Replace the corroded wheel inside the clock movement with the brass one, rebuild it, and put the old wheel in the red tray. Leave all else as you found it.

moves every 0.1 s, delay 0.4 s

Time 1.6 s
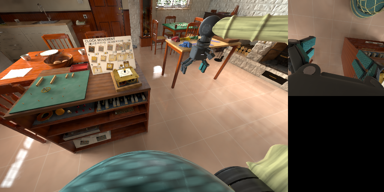C546 R570580385500600501401500488112e651515296

hold
B502500504
B506500513
R499500501 B512500525
R498501502 B518501537
B523501548
R497500501 B528501557
B532502565
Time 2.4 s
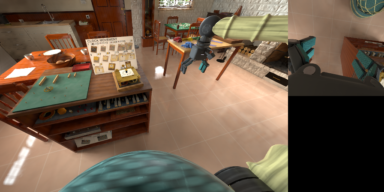C546 R570580385500600501401500488112e651515294

R498500501 B534502572
B536503575
B537503576
B537503574
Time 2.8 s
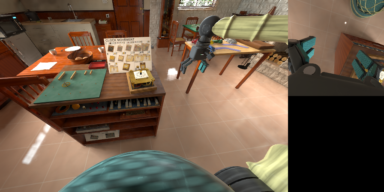C546 R569580385500600501401500488112e652515291

B536502571
B533502565
B529502560
B524501550
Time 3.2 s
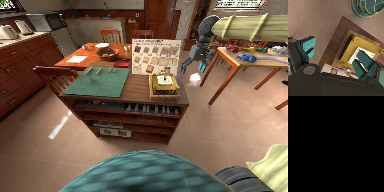C546 R569580385500600501401500488112e653515289

B519501538
R501498497 B514501528
R501499498 B507501516
R501499498
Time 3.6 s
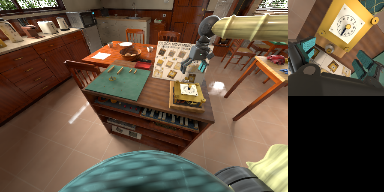C546 R569580385500600500401500488112e652515291

hold
R500499499
hold
hold
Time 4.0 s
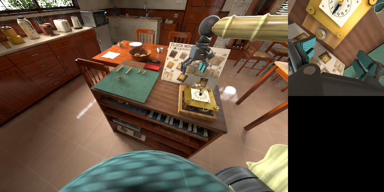C546 R570580385500600500401500488112e651515295

hold
hold
hold
hold
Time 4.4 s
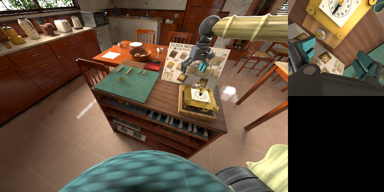C546 R570580385500600501401500488112e651515295

hold
R499500500e501497501
Re501493502
Re501490502
R500501499e502490502
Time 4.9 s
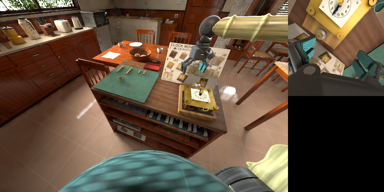C546 R570580385500600501401500488112e651515296

Re502489503
Re502487503
Re501486503
Re501486503
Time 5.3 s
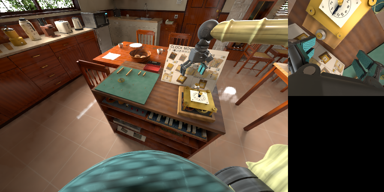C546 R570584385500600501401500488112e651517296

Re501487504
R499499500e501487504
Re501489503
R499499499e501491502
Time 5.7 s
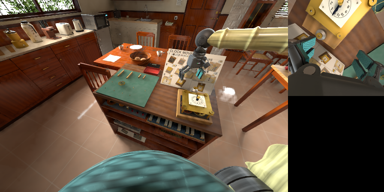C546 R570593385500600501401500488112e652519298

Re501493501
hold
hold
hold
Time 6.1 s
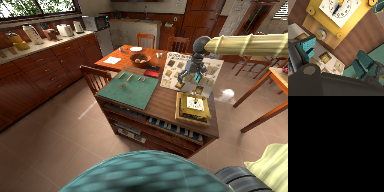C546 R570600385500600501401500488112e652521299

hold
R502499492500502500500
R504500481499505500460
R508501468499510500460
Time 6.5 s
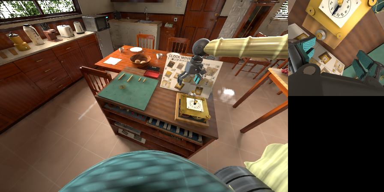C546 R570602385500600501401500488112e652522300

R510501459500514500460e523518470
R511501454500516500460e527526465
R511502454499516500462e526532466
R509502460499514500500e524541472
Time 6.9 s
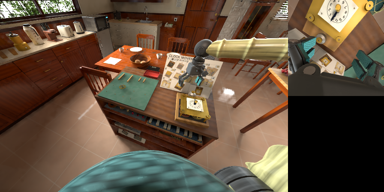C546 R571602379500600500400500493104e654522297

R507502468499511499500e520547482
R505502478499508499500e513537489
R503502486499505500500e507522492
R501500493e502509497
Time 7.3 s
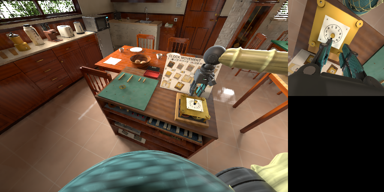C546 R576604360499600501401499517032e665534282

Re500502500
hold
hold
hold
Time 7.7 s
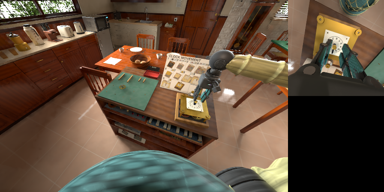C546 R579604352499600501404499527032e672550276

hold
R499499500
R499499500
hold
hold
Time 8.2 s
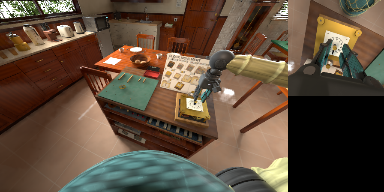C546 R579604352500600500404500527032e672551275

R501509504500501499500
R503519509
R503522508
R501519503
R500513500
R499508499
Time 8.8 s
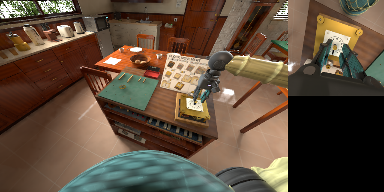C546 R579607353500600500404500527032e672550276

R499504500
hold
hold
R499499499500500500476
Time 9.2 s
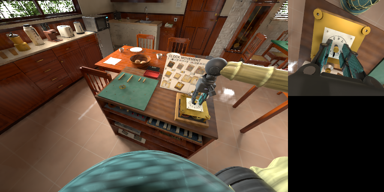C546 R580614355500600500404501528032e672551277

hold
hold
hold
hold
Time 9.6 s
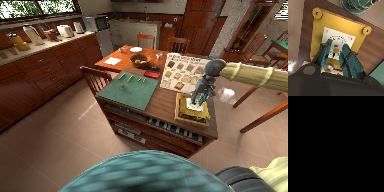C546 R580615355500600500404500528032e672551277

hold
R499496500
R499492500
R499488499
R499487499
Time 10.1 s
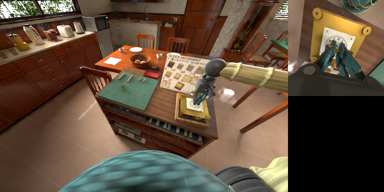C546 R580615355500600500404500528011e672551277

R496482502e498494503
R490479504
R477490509
R464502514
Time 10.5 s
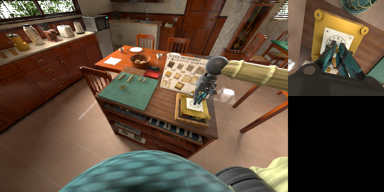C546 R580612354500600500404500528011e672551277

R456511517
R454515517e467464544
R453516517e465472546
R453516518e463476545
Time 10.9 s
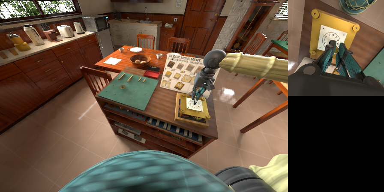C546 R573606357501600500404501528011e668543282

R452517518e460479544
R452516517e459484543
R453516518e458488542
R454516518e457492540
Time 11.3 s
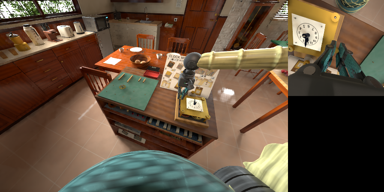C546 R553613365501600499404501527011e653525301

R453517518e456495538
R453516518e455498536
R453516518e455502535
R455515517e457503531
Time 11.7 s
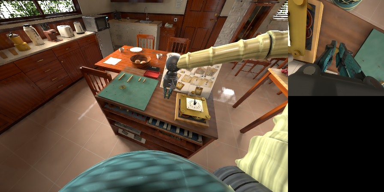C546 R532620373501600499404501527011e634517321

R461514515e462504526
R468514512e469506521
R477517509e476508516
R485522506e482512514
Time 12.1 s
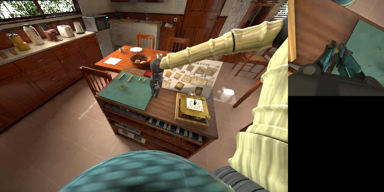C546 R512627380501600499404501527011e614516337

R492524503e489512511
R497523501e493510508
R500514500e497506504
Re500502501
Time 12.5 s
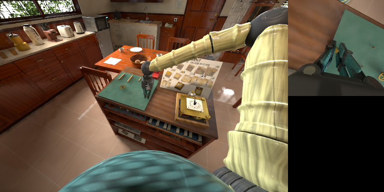C546 R499634385501600500404501527011e599518347

hold
hold
hold
R500501500
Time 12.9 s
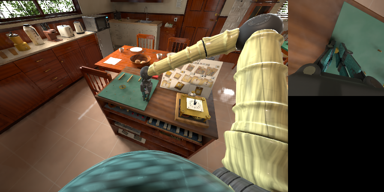C546 R498642385500600500404500527011e595522350

R500502500
R499502500
R499502500
R500502500
R500502500
R500503500
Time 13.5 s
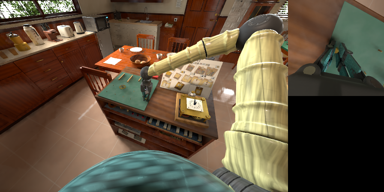C546 R498642385500600500404500527011e595523351

R500500500 B500500500
hold
hold
hold
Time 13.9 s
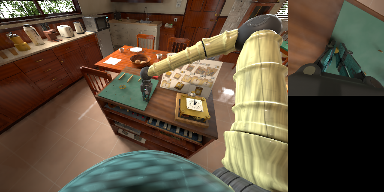C546 R498643386500600500404500527011e595523351

hold
hold
R500500500500501500521
hold
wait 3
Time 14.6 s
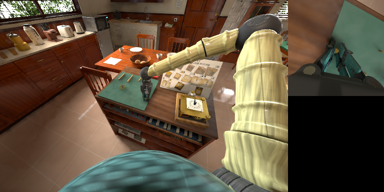C546 R498643385500600500404500527011e595523351

hold
R500494500
R500484500
R504474498e510488490
R513470494e519487484
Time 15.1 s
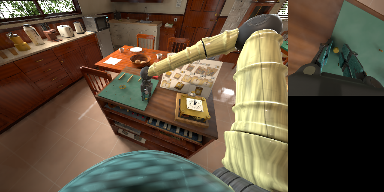C546 R498642385500600500404500528032e595522351

R527472491500500500497e530488478
R540478487e541492473
R546483484e546496470
R549484483e548499466
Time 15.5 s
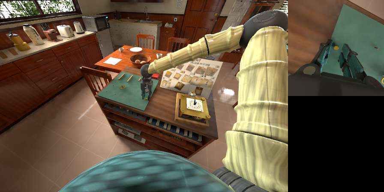C546 R499636385500600500404500528032e597519348

R549484483e548501463
R549484483e547505462
R549484483e546508460
R549484483e544511458
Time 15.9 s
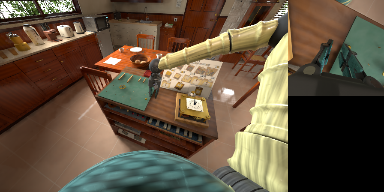C546 R514626380500600500404499528029e614516337

R549484483e543515456
R549483483e542519455
R549484483e540524454
R549484484e538529453
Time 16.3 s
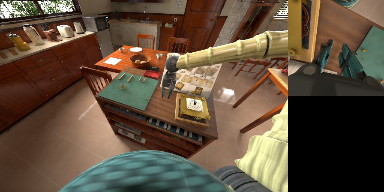C546 R536619373499600501404499528029e635518320

R546485484e534533456
R542486486e528534462
R534492489
R526500492
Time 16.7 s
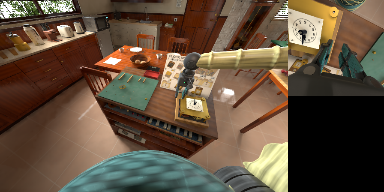C546 R558612366499600501404499528029e655527299

R517509495
R508517497
R502516499500499499500
R500508500
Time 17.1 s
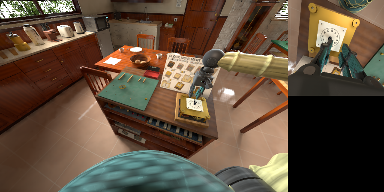C546 R576606360499600501404499528029e668542282

hold
hold
hold
R499507500
